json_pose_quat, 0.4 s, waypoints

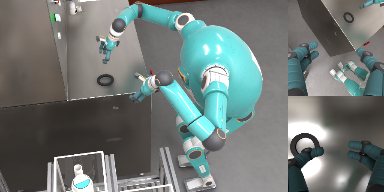R 552 -237 86, 42 -11 -90, 1 -99 12, 46, tips 0 -32 130, 12 31 131, -12 31 131. L 415 197 216, 34 -59 -73, -61 -73 31, 85, tips 0 55 146, 12 -47 146, -12 -47 146. Camera 582 1418 1349, -11 -72 -69, -99 16 -1
{"right": {"position": [0.552, -0.237, 0.086], "rotation": [0.058, 0.975, 0.019, 0.213], "gripper": 0.046, "thumb": [0.000, -0.032, 0.130], "index": [0.012, 0.031, 0.131], "middle": [-0.012, 0.031, 0.131]}, "left": {"position": [0.415, 0.197, 0.216], "rotation": [0.254, 0.891, -0.265, 0.268], "gripper": 0.085, "thumb": [0.000, 0.055, 0.146], "index": [0.012, -0.047, 0.146], "middle": [-0.012, -0.047, 0.146]}}

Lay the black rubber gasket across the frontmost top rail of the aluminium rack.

{"right": {"position": [0.541, -0.314, 0.098], "rotation": [0.068, 0.975, -0.038, 0.206], "index": [0.012, 0.031, 0.130]}, "left": {"position": [0.440, 0.145, 0.188], "rotation": [0.323, 0.896, -0.245, 0.182], "gripper": 0.053, "thumb": [0.000, 0.041, 0.140], "index": [0.012, -0.027, 0.130], "middle": [-0.012, -0.027, 0.130]}}
